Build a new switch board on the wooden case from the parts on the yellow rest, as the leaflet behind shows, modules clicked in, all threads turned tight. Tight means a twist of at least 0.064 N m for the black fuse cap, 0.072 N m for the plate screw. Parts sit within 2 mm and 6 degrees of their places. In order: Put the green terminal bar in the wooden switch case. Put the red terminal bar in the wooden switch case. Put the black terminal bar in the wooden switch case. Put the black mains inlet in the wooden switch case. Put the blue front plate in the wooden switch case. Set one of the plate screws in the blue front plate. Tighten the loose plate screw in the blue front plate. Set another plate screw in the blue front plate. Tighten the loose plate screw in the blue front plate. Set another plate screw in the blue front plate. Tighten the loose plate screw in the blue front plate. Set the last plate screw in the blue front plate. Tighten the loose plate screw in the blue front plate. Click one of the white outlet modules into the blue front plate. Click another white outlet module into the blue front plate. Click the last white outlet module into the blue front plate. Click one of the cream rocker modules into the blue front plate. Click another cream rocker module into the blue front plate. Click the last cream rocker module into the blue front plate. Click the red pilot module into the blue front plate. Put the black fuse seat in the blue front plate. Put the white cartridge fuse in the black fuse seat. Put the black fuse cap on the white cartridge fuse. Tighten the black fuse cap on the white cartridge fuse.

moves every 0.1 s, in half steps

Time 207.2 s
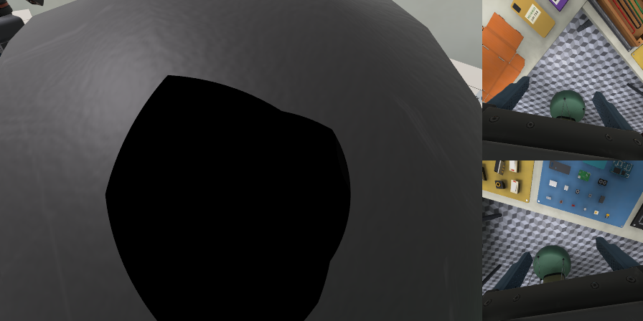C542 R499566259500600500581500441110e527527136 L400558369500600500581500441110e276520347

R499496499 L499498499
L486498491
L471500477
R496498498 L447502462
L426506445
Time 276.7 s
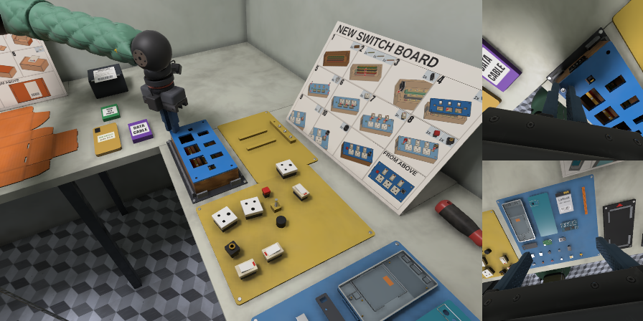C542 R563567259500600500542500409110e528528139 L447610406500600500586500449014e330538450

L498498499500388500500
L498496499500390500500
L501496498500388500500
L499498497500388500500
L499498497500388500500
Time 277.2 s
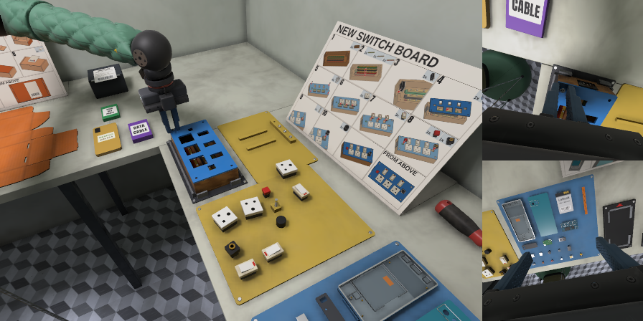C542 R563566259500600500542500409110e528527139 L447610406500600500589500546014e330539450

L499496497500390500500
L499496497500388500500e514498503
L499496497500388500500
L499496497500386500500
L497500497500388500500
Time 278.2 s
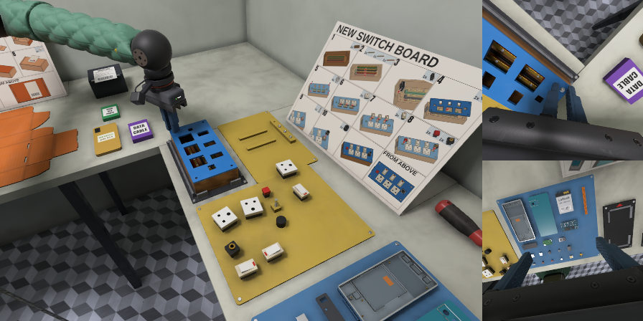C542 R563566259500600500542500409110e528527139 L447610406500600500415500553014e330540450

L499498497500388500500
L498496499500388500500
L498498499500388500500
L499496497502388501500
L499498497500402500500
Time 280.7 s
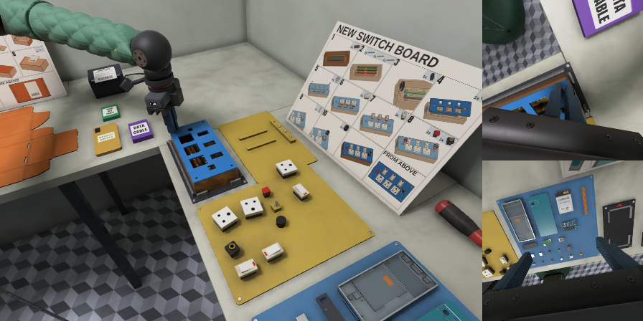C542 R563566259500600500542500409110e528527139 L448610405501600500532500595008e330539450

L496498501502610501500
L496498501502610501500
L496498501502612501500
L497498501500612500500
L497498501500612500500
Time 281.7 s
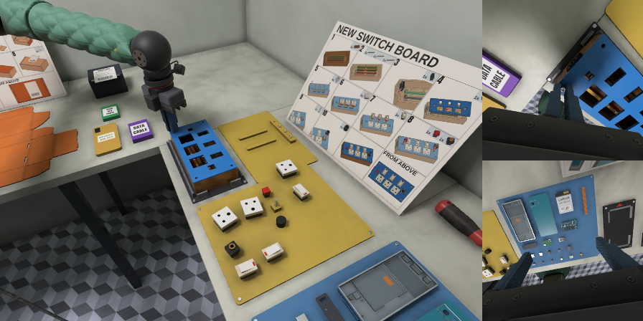C542 R563566259500600500542500409110e529527139 L447610405500600500572500431008e330539450

L499496502500612500500
L500498500500614500500
L500498500501606498500e509496503
L500498500501568498500
hold
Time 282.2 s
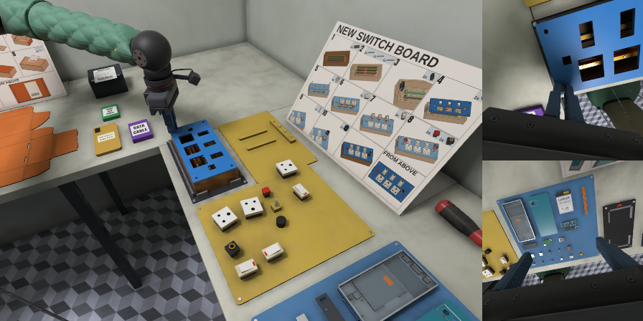C542 R563566259500600500542500409110e529527139 L447610406500600500495500400008e330538450

hold
hold
L499496497500500500510
L499496497500500500505
hold
hold
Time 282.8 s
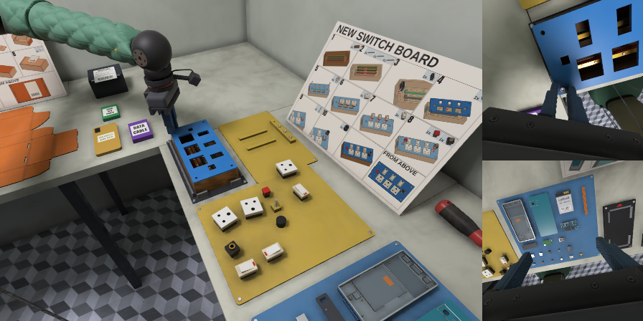C542 R563566259500600500542500409110e528527139 L447610406500600499490499400017e330538450

hold
hold
L498498499502476501500
L498498499502434501500
L499498497500400500500
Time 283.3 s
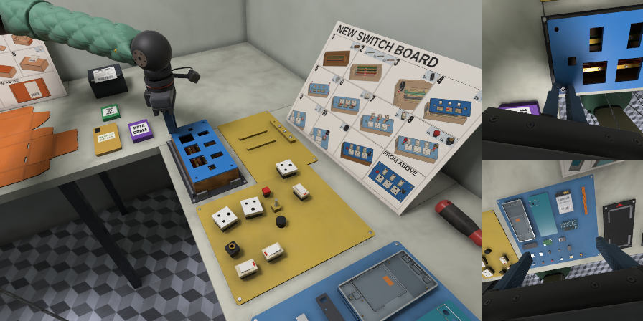C542 R563566259500600500542500409110e528527139 L447610406500600500511500401013e330538450

L499496497500388500500
L501496498500388500500
L499498497500390500500
L499498497500386500500
L498496499501386498500e510498501
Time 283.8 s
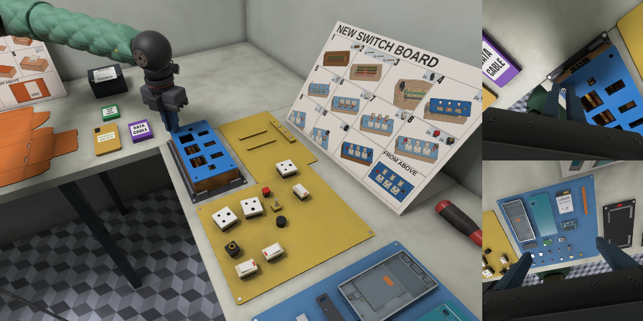C542 R563566259500600500542500409110e528527139 L447610406500600500594500465013e330539450

L499496497501388498500
L499496497500388500500
L499498497500390500500
L500498500500390500500
L500496500500388500500
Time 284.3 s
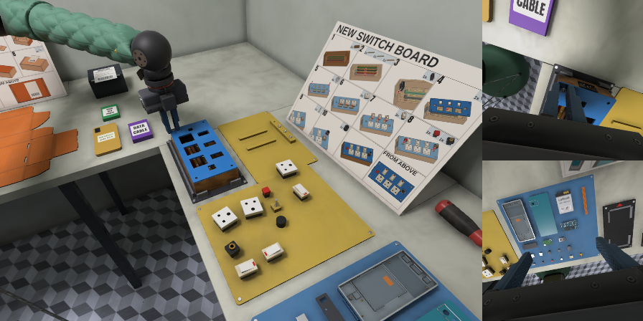C542 R563566259500600500542500409110e528527139 L447610406500600500580500560013e330539450

L499496497500388500500
L497498497500386500500e512500502
L499496497500390500500
L500496500500386500500
L499498497500388500500
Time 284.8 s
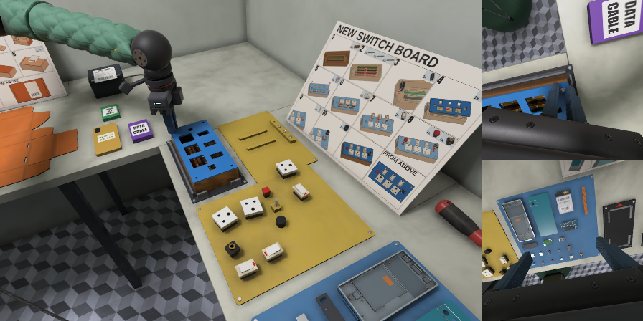C542 R563566259500600500542500409110e528527139 L447610406500600499492501600013e330539450

L499498497502386501500
L499496497502388501500
L499496497500390500500
L498498499500388500500e509498503
L498498499500388500500
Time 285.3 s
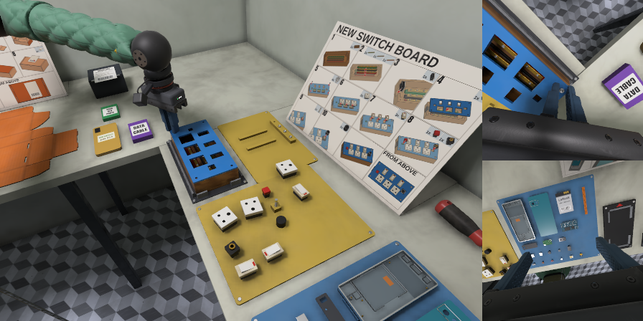C542 R563566259500600500542500409110e528527139 L447610406500600500411500546013e330539450

L501496498500388500500
L499498497500388500500
L499498497500390500500
L499496497500388500500
L499496497500400500500
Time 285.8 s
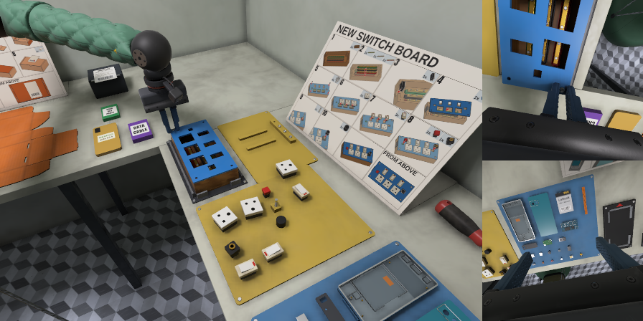C542 R563566259500600500542500409110e528527139 L447610406500600500409500459013e329540450

L498498499500440500500
L498496499500478500487
hold
hold
hold
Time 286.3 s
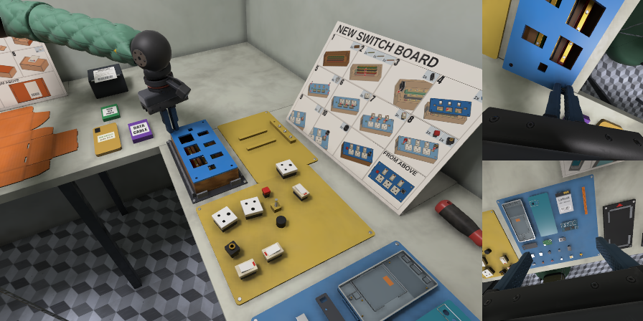C542 R563566259500600500542500409110e528527139 L447610406500600500422500437008e329540450

L499496497502512501500
L499498497502552501500e518496504
L499498497500592500500
L499498497500610500500
L499498497500612500500
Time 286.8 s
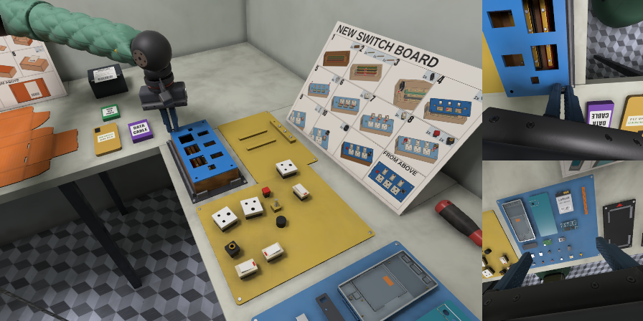C542 R563566259500600500542500409110e528527139 L447610406500600500400500496008e330539450

L499498497500612500500
L499498497500614500500
L497498497500612500500
L497498497500610500500
L497498497500612500500
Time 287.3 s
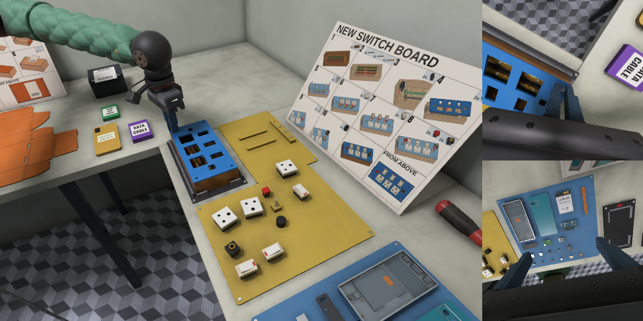C542 R563566259500600500542500409110e528527139 L448610406500600500443500582008e330540450

L496498499500614500500e512498502
L496498499500614500500
L496498499499612502500
L496498499501610503500
L496498499502612501500
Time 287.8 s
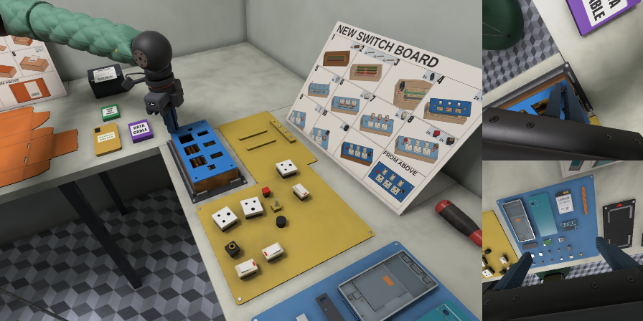C542 R563566259500600500542500409110e528527139 L448610405500600500529500596008e330539450

L496498501500614500500
L496498501500612500500
L496498501500612500500e512498502
L497498501502610501500
L497498501502612501500
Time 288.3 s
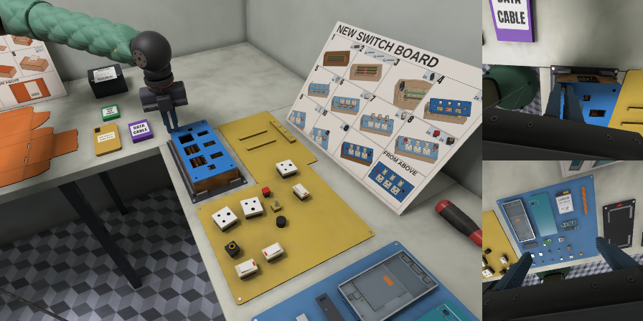C542 R563566259500600500542500409110e528527139 L447610405500600500599500516008e330539450

L497496501502612501500
L497496501502614501500
L499498502500612500500
L499498502500612500500
L499496502500612500500e511496504
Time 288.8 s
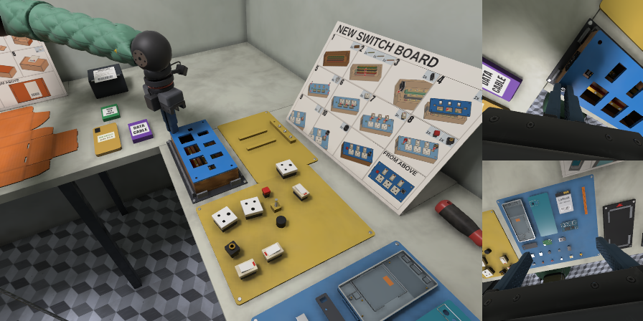C542 R563566259500600500542500409110e528527139 L447610405500600499566500425008e330539450

L499496502503612499500
L500496500503612499500
L498498499500606500500
L498496499500574500500
hold
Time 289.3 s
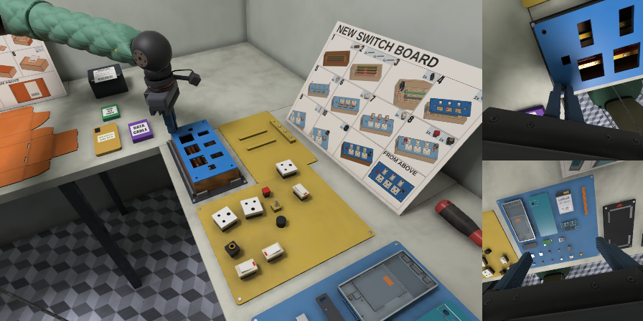C542 R563566259500600500542500409110e528527139 L447610406500600500490500400008e330538450

hold
hold
L499496497500500500510
L499496497500500500506
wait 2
L499498497500480500500
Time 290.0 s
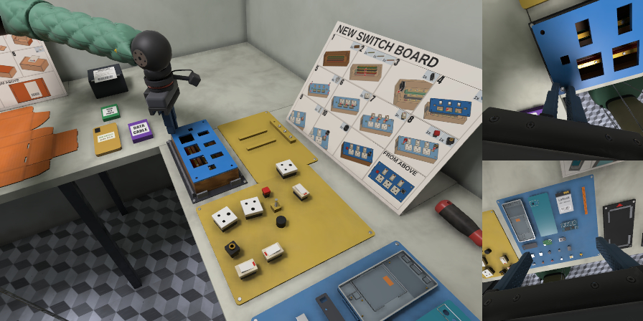C542 R563566259500600500542500409110e528527139 L447610406500600500490500401014e330538450

L499498497500438500500
L498498499502404501500
L498498499502390501500
L501496498500388500500e511498504
L501496498500388500500
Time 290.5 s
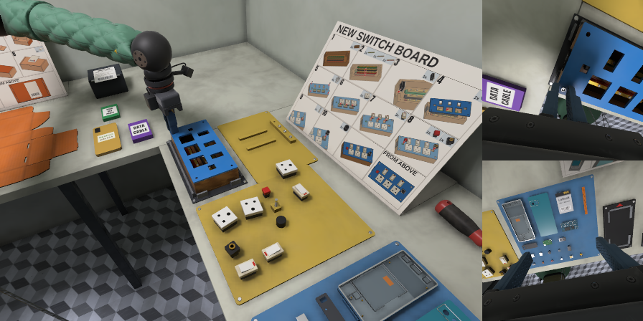C542 R563566259500600500542500409110e528527139 L447610406500600500564500423014e330539450

L500496500501390498500
L499498497500390500500
L499498497500388500500
L499498497500386500500
L499496497500388500500
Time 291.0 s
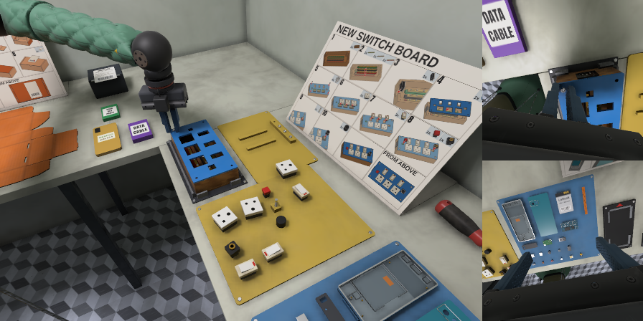C542 R563566259500600500542500409110e528527139 L447610406500600500599500512014e330539450

L498496499500388500500
L498498499500388500500e512500502
L499496497500388500500
L499496497500388500500
L499498497502388501500
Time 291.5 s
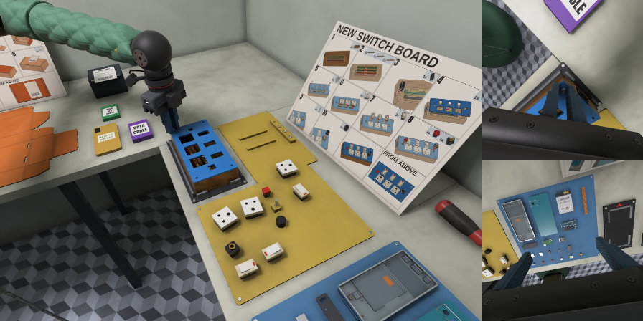C542 R563566259500600500542500409110e528527139 L447610406500600499543501590014e330539450

L498498499502388501500
L499498497500386500500
L499496497501388498500e508500503
L499498497500388500500
L498496499500388500500
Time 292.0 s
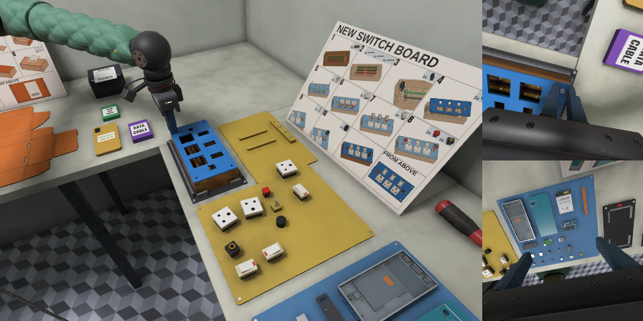C542 R563566259500600500542500409110e528527139 L447610406500600500446500584014e330539450

L498498499500388500500
L499498497500390500500
L501496498500388500500
L499496497500386500500e514498503
L499498497500388500500
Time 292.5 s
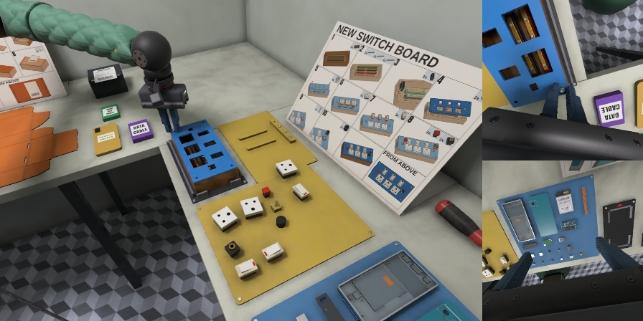C542 R563566259500600500542500409110e528527139 L447610406500600500400500500014e329539450

L499496497500388500500
L498498499499398502500
L498496499500436500500
L501496498500478500486
hold
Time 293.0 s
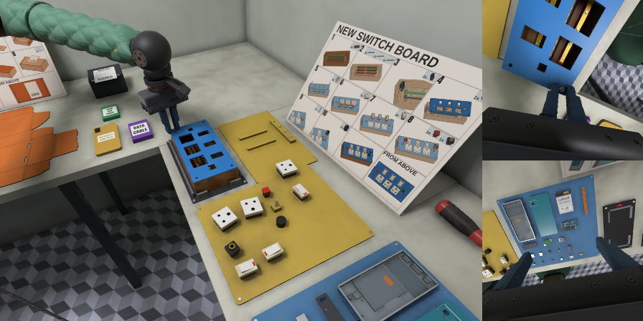C542 R563566259500600500542500409110e528527139 L447610406500600500422500437014e329539450

L499498497500500500500
hold
L499498497500510500500
L499498497500550500500
L499498497500588500500
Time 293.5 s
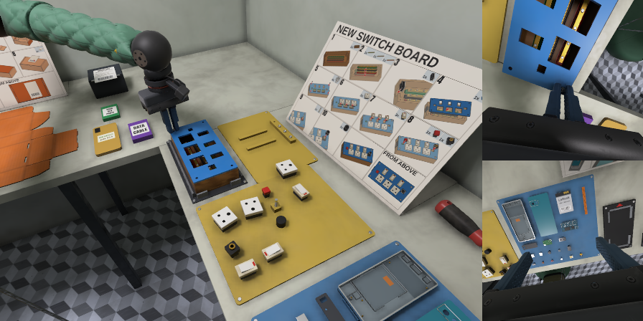C542 R563566259500600500542500409110e528527139 L447610406500600500415500448008e330540450

L499498497500608500500
L499498497500612500500
L499498497500614500500e511498504
L499498497500612500500
L498498499500614500500
